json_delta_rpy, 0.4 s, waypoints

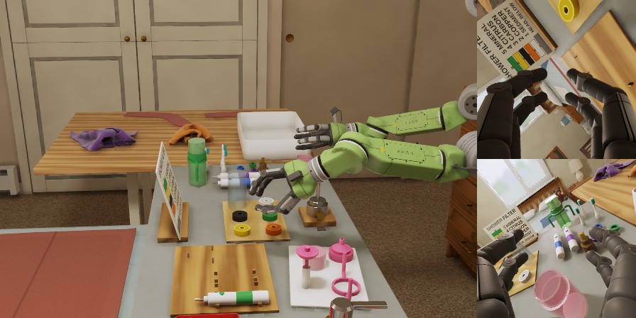R 588 -211 949, 97 23 -12, 14 -86 -50, 84, tips 18 -50 147, 18 50 147, -18 50 147, -18 -49 147. L 635 284 951, 83 -4 -56, -45 54 -71, 24, tips 18 20 147, 18 -20 147, -18 -20 147, -18 20 147. Base. Camera 438 1514 1517, 19 -92 -35, -98 -20 0

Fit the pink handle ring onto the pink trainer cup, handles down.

{"right": {"position": {"x": -62.7, "y": 5.5, "z": -48.6}, "rotation": {"roll": -21.6, "pitch": -3.7, "yaw": 13.5}, "thumb": {"thumb_x": 0.0, "thumb_y": -0.1, "thumb_z": 0.0}, "index": {"index_x": 0.0, "index_y": -0.2, "index_z": 0.0}, "middle": {"middle_x": 0.0, "middle_y": -0.2, "middle_z": 0.0}, "ring": {"ring_x": 0.0, "ring_y": -0.3, "ring_z": 0.0}}, "left": {"position": {"x": -36.2, "y": -0.7, "z": -17.8}, "rotation": {"roll": 28.4, "pitch": 18.5, "yaw": -18.1}, "thumb": {"thumb_x": 0.0, "thumb_y": 0.1, "thumb_z": 0.0}, "index": {"index_x": 0.0, "index_y": 0.0, "index_z": 0.3}, "middle": {"middle_x": 0.0, "middle_y": -0.2, "middle_z": 0.3}, "ring": {"ring_x": 0.0, "ring_y": 0.1, "ring_z": 0.3}}, "base": {"forward": -0.1, "left": 0.1, "turn_left": 0.0}}
